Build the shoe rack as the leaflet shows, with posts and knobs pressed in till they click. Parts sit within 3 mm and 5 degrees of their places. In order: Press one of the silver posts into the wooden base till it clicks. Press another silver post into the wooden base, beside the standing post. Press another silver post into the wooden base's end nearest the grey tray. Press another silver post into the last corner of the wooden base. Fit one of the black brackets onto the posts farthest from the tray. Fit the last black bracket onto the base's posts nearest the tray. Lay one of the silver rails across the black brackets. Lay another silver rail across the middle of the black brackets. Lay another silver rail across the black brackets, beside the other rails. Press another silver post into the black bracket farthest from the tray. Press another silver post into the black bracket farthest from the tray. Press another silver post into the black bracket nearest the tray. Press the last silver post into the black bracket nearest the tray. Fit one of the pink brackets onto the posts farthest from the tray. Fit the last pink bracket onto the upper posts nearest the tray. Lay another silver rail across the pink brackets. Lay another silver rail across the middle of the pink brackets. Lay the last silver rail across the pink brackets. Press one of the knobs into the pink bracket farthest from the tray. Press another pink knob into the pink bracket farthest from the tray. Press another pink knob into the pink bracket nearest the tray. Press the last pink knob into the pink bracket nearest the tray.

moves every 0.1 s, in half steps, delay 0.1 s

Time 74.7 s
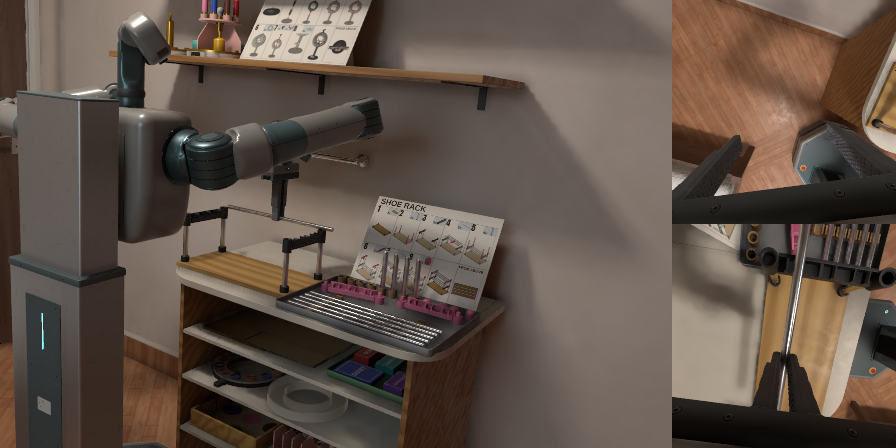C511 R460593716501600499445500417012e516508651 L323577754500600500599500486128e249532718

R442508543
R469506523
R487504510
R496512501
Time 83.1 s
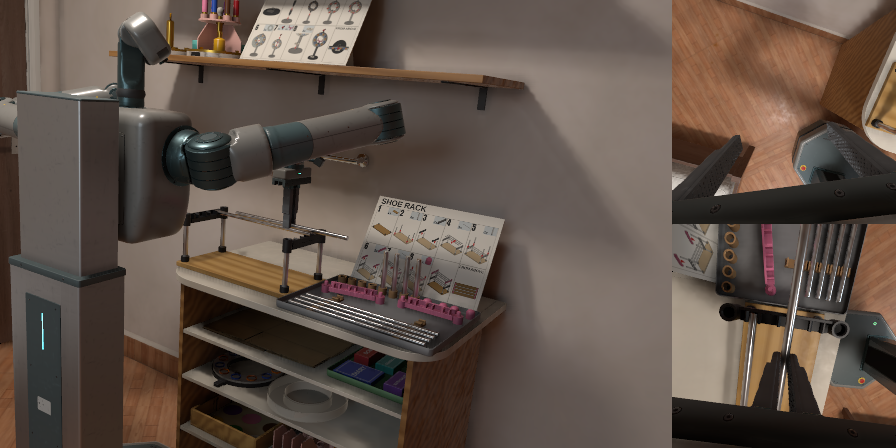C511 R470593694500600499446499416012e527507634 L323577754500600500599500486128e249532718

R387498578
R392500575
R414504560
R442508541
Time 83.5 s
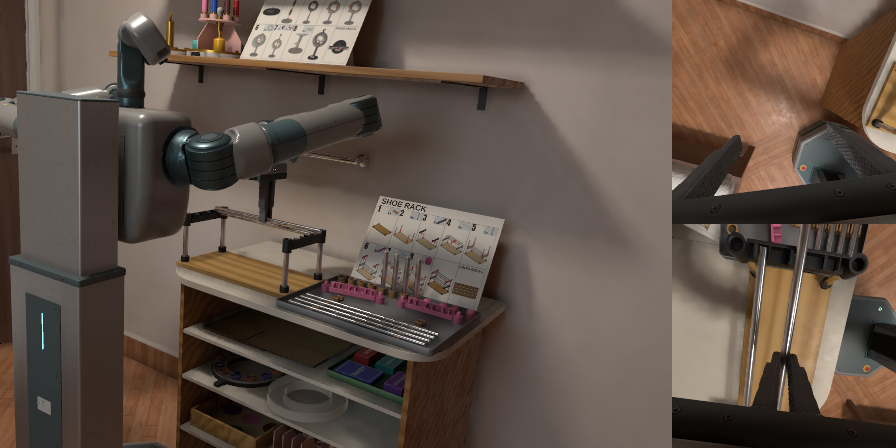C511 R451593707501600499445500417012e514506654 L323577754500600500599500486128e249532718

R469506521
R487504506
R496512501
R500522498e499512506
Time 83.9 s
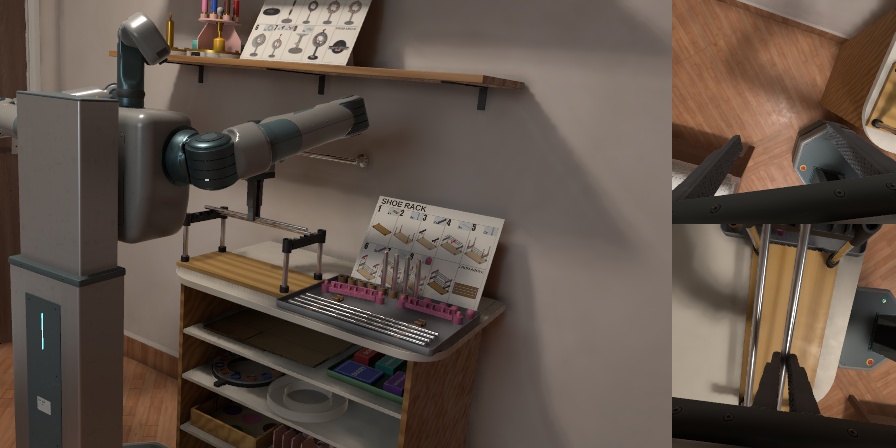C511 R444595713501600500445500417012e508507661 L323577754500600500599500486128e249532719

R500532498e497516509
R501532496
R501524496
hold
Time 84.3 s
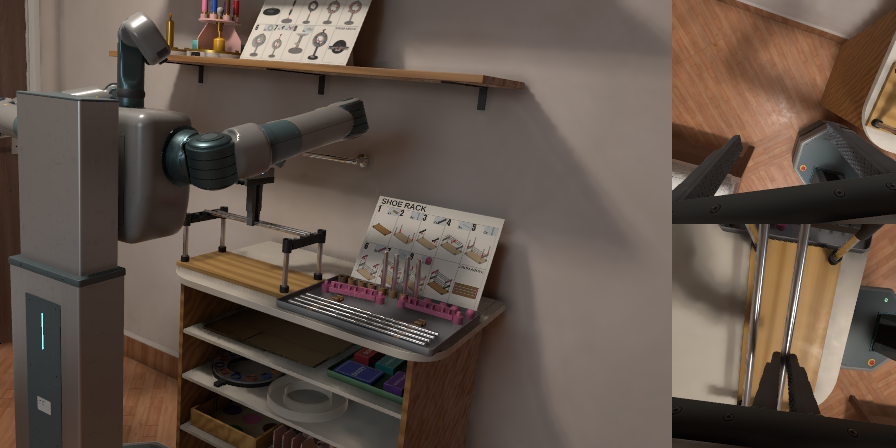C511 R443599713500600500445500417012e507509662 L323577754500600500599500486128e249532718

hold
hold
hold
R499502496500500500516
hold
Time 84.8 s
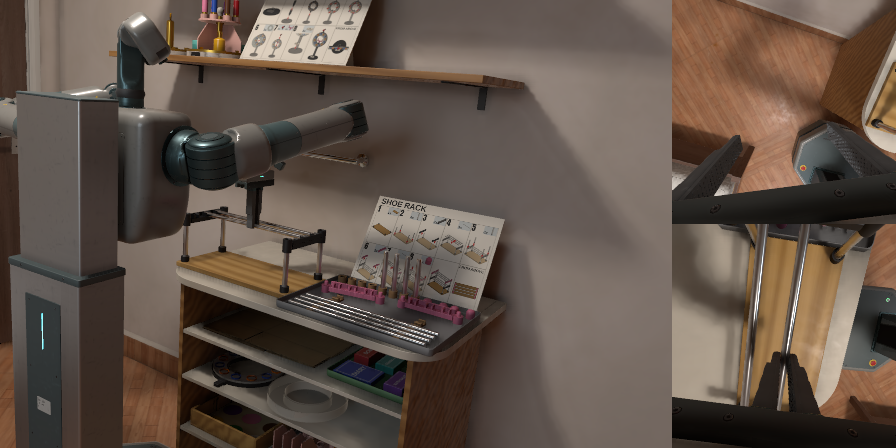C511 R443600713500600500445500417012e507510662 L323577754500600500599500486128e249532718

hold
hold
R505484493
R512462488
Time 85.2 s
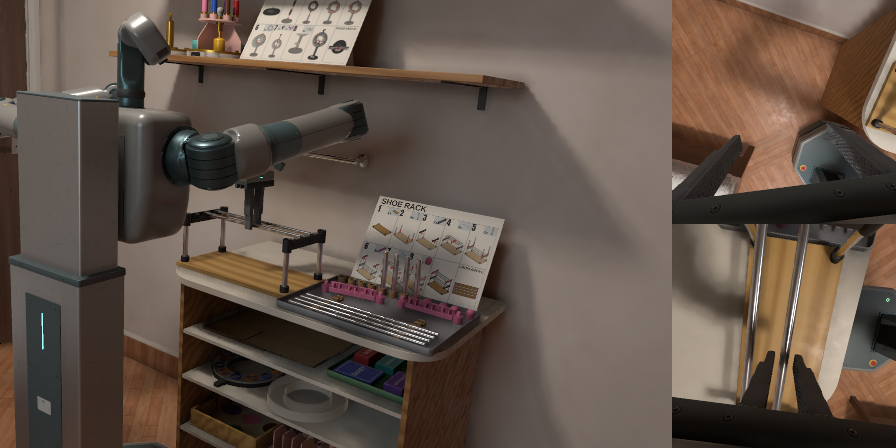C511 R443601713500600500445500417028e507510662 L323577754500600500599500486128e249532718

R532450471
R559456447
R584472424e568482413
R599484410
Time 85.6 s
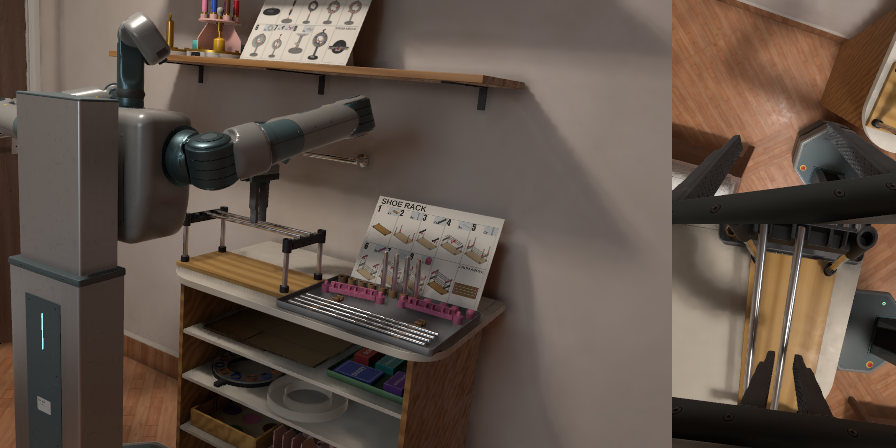C511 R449594708500600500445501417028e511507656 L323578754500600500599500486128e249532718

R605490405498500500506
R606494403
R606494403
R606496403500500500500e562512365
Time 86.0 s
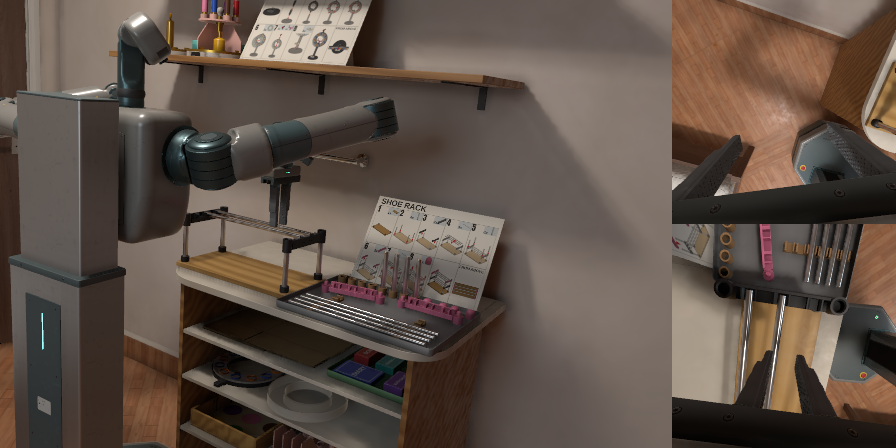C511 R466593693500600500445500417034e525506638 L323577754500600500599500486128e249532718

R606500403e555516360
R605508403e549524359
R601524406e540536366
R596546410e532546378
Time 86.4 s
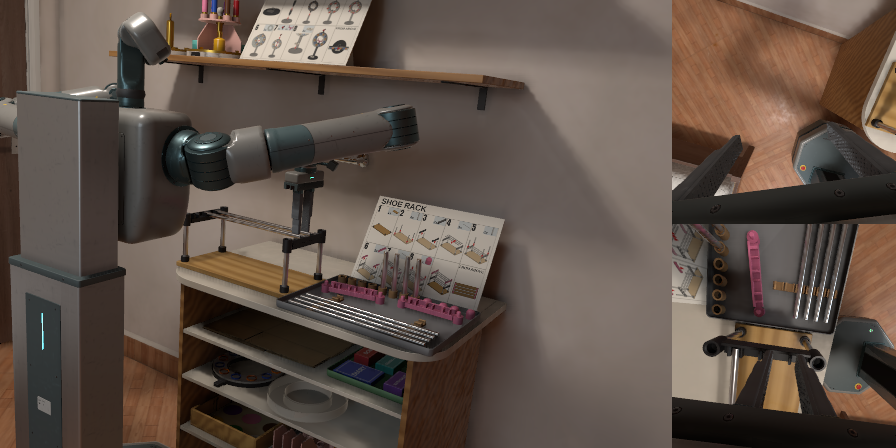C511 R484593677500600501445500417034e535509614 L323577754500600500599500486128e249532718

R592566415
R587578418
R585582420
R583584422
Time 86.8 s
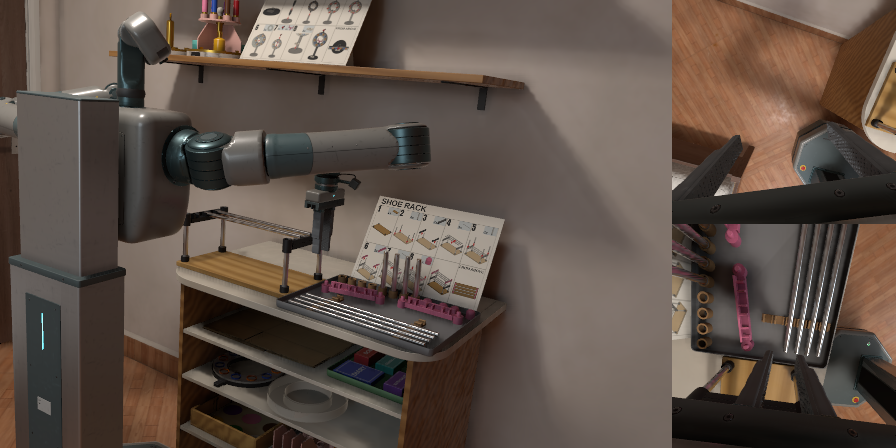C511 R499604663500600500445500417034e540518593 L323577754500600500599500486128e249531718

R576576430
R562562442
R543540461e497520454
R523520478e497504482
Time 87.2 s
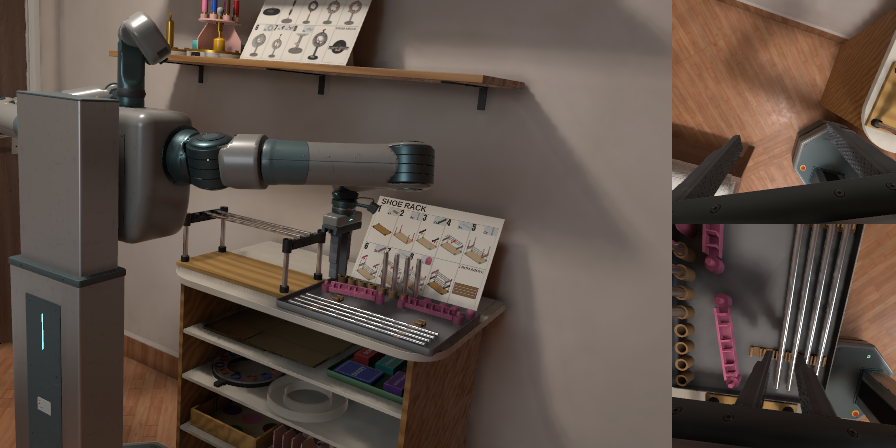C511 R511616652499600500445500417034e540527576 L323577754500600500599500486128e249531718

Re499498494
hold
hold
hold
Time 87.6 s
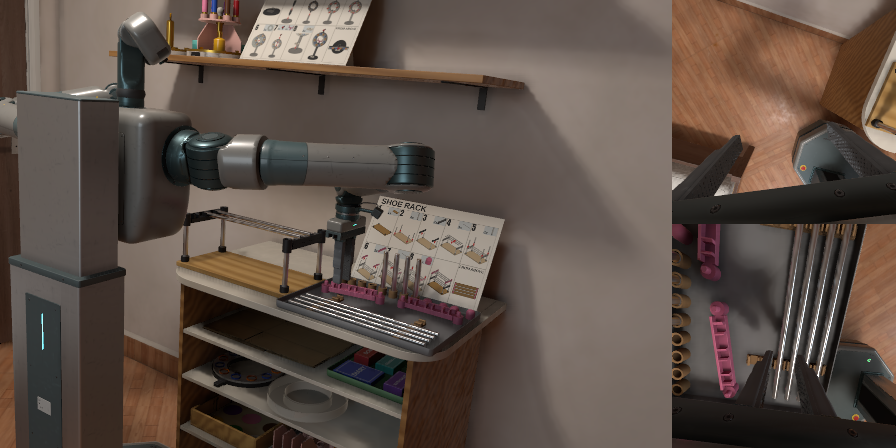C511 R513618651500600500445500417034e540528573 L323577754500600500599500486128e249532718

R522508484500500500483
R548518470
R578530452
R590536444
